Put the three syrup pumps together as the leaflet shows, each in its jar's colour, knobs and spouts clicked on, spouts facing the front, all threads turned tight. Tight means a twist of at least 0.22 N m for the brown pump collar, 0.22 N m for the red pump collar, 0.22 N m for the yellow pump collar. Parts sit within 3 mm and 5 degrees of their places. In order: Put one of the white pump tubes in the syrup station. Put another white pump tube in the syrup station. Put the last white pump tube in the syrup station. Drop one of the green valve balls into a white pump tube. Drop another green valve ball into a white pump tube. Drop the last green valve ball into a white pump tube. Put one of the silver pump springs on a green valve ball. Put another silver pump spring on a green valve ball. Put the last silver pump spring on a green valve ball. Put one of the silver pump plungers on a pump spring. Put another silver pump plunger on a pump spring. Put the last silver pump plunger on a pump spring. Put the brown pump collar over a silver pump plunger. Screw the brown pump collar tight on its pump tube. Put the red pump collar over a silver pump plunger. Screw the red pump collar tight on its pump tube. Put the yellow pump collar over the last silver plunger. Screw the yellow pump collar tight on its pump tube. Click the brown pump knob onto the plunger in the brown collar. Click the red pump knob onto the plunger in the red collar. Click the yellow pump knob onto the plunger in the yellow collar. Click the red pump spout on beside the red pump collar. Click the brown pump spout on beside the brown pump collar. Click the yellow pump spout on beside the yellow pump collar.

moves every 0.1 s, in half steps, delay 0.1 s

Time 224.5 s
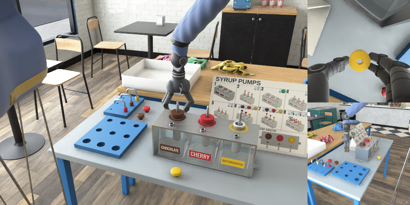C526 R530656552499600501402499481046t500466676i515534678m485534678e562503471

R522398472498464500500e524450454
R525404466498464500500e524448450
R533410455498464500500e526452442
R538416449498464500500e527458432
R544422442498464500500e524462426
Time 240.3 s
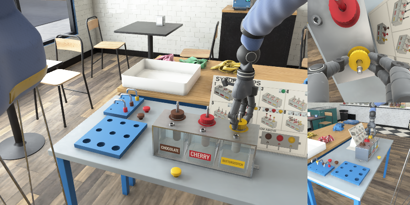C526 R583637485500600500579500561046t500465676i515533678m485534678e575497391

R496496500500582500500
R496496498500546500500
R496496498500516500500
hold
hold
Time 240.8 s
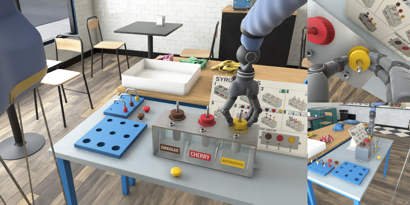C526 R583637485500600500599500517046t500465676i515533678m485534678e575497391

R496496498500496500500t500513497i500490498m500490498
Rt500503500i500498500m500498500
R496496498500496500500t500499500i500501500m500501500
R498498498500494500500t500498500i500502500m500502500
R498498498500488500500t500496500i500503500m500503500e503498508
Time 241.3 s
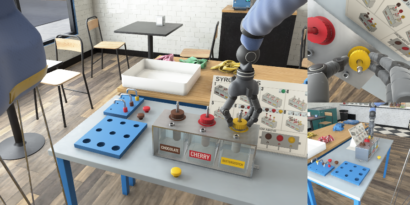C526 R583637485500600500598500520050t500464677i515536678m485536678e575497391

R498498498500478500500t500495500i500504500m500504500
R498496498500456500500i500504500
R498498496500434500500t500498500
R498496496500418500500i500501500
R498496496500410500500
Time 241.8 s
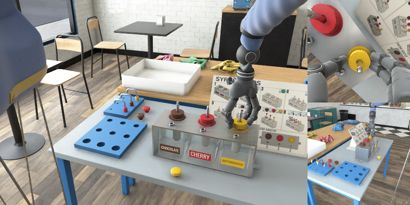C526 R583637485500600500583500556059t500459677i515540678m485540678e575496391

R500496498500406500500
R500496498500406500500
R500496498500406500500
R498496498500406500500
R498496500500406500500
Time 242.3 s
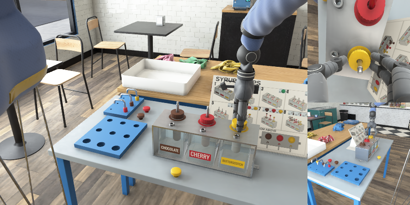C526 R583637485500600500509500600059t500459677i515540678m485540678e575496391

R500496500500406500500
R500496500500406500500e503498510
R498496500500406500500
R498496500500406500500
R498498498500406500500
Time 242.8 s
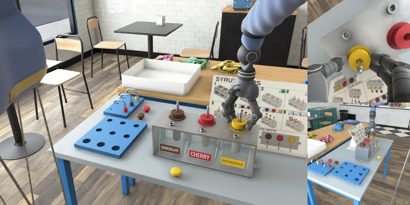C526 R584637485500600500429500570059t500459677i515540678m485540678e575496392

R498496500500406500500
R498496500500406500500
R498496500500406500500
R498496500500406500500
R496496500500406500500
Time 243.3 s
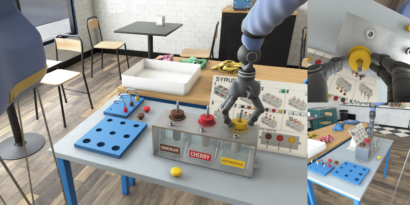C526 R584637485500600500401500490059t500459677i515540678m485540678e575496392

R496498500500404500500
R496496500500406500500
R496496500500406500500e503498508
R496496500500406500500
R496496500500404500500
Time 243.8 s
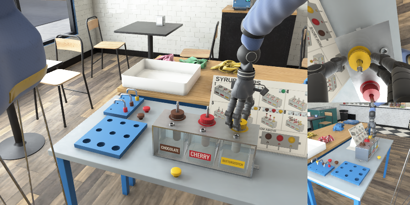C526 R584637486500600500445500416059t500459677i515540678m485540678e575496393

R496498496500406500500
R496496498500406500500
R496496498500406500500
R496496498500406502500
R496496498500406502500
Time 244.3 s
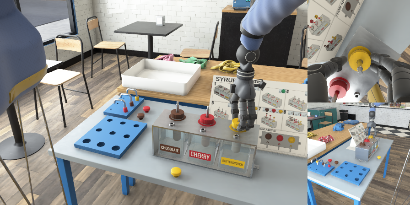C526 R583637486500600500530500405059t500459677i515540678m485540678e575496392

R496496496500406500500
R496496496500406500500
R496496496500406500500
R496496498500418500500e502496506
R498496498500452500500
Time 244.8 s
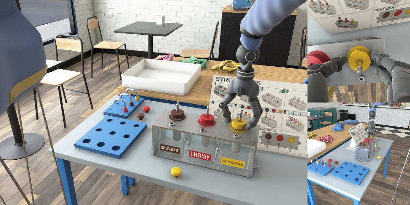C526 R583637485500600500593500462059t500459677i515540678m485540678e575496392

R498496500
hold
hold
Rt500505500i500495500m500495500
R498496498500502500500
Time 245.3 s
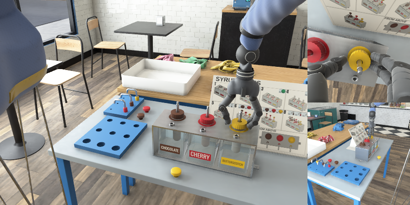C526 R583637486500600500597500475057t500460677i515539678m485539678e575495393

R498496498500504500500t500505500i500495500m500495500
R496496498500506500500t500505500i500495500m500494500
R496496498500512500500t500501500i500499500m500499500
R498498498500522500500t500507498i500494498m500494498
R498498500500544500500t500515496i500488497m500488497
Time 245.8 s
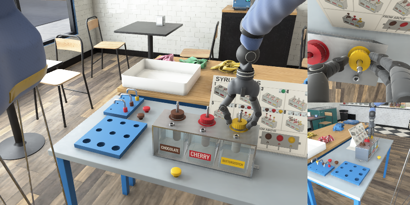C526 R583637486500600500594500465049t500464677i515535678m485536678e575495393

R496496500500566500500t500520494i500484496m500484496
R498496500502582498500
R498496500502590498500t500519494i500484496m500483496
R498496500500594500500
R498496500500594500500
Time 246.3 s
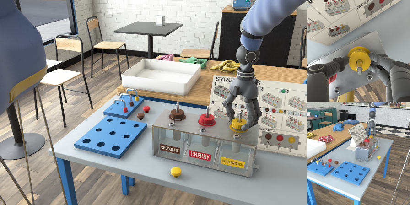C526 R583637486500600500545500411047t500466676i515534678m485535678e575496392

R498496500500596500500
R498496500500596498500
R498496500500594498500
R498496498500594500500e502498506
R498496498500596500500
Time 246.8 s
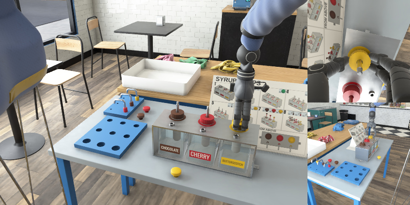C526 R584637486500600500459500409047t500465676i515534678m485535678e575496393

R498496500500596498500
R498496498500594498500
R498496498500594500500
R498496498500596500500
R498496498500596498500
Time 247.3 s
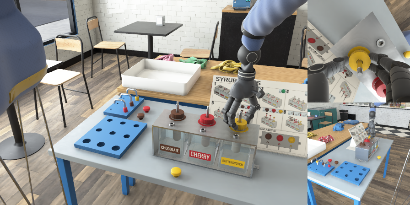C526 R584637485500600500403500475047t500465676i515534678m485535678e575496392

R498496500500594498500
R498496498502594498500
R498496498502594500500
R498496498500594500500
R496496500500596500500
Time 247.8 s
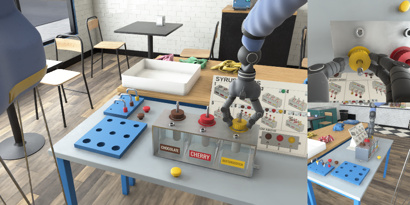C526 R584638485500600500419500559047t500465676i515534678m485535678e575496391

R496496500500596498500e503498508
R496496500500594498500
R498496500500594500500
R498496498500596500500
R496496498500596498500
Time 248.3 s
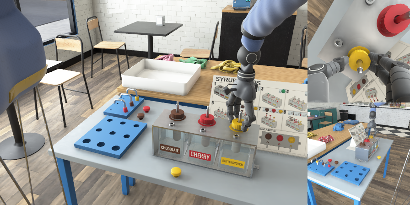C526 R583638485500600500495500600047t500465676i515534678m485535678e575496391

R496496500500594498500
R498496500500594500500
R496496500500596500500
R496496500500596500500
R496496500500594500500
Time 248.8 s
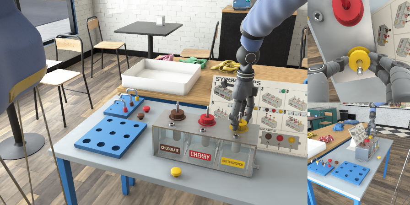C526 R583638485500600500575499567046t500465676i515534678m485534678e575497391

R496496500500594500500
R496496500500584500500
R498496498500548500500
hold
hold
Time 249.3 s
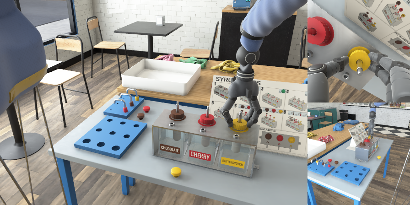C526 R583638485500600500599500516046t500465676i515534678m485535678e575497391

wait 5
Rt500513497i500490498m500489498
R498494498500498500500t500503500i500498500m500497500
R498494496500496500500t500499500i500501500m500501500
R498496496500496500500t500498500i500502500m500502500
R496496498500490500500t500497500i500503500m500503500
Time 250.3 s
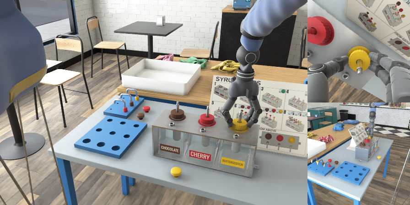C526 R583638485500600500598500518050t500463677i515535678m485536678e575497391

R496496498500478500500t500497500i500503500m500504500
R498496498500456500500i500503500
R498496498500434500500
R498498498500418500500t500499500
R498498496500410500500t500499500i500501500
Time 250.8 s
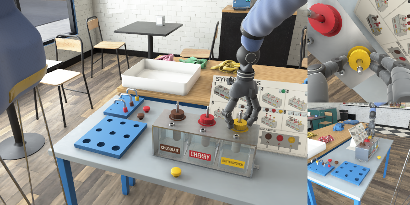C526 R583637485500600500584500555057t500460677i515539678m485540678e575497391

R500496496500406500500t500499500
R500496498500404500500
R500496498500404500500
R498496498500406500500
R498496500500406500500
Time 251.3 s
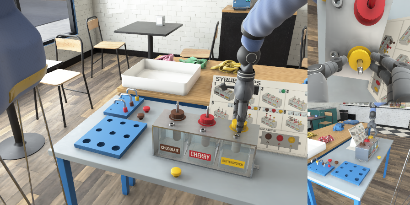C526 R584638485500600500510500599058t500459677i515540678m485540678e575497391

R500496500500406500500
R500498500500406500500
R498498498500404500500
R498496500500404500500
R500496500500406500500
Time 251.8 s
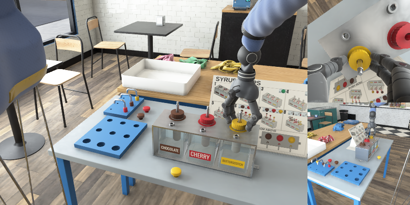C526 R584638485500600500429500571058t500459677i515540678m485540678e575497391

R498496500500406500500e503498508
R498496500500406500500
R498494502500402500500
R496498500500402500500
R496496500500404500500
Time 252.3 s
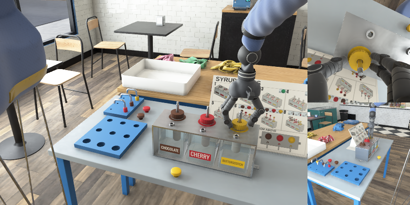C526 R584638485500600500401500490058t500459677i515540678m485540678e575497392

R498496500500406500500
R498496500500406500500
R496498498500416500500
R496496498500452500500
hold
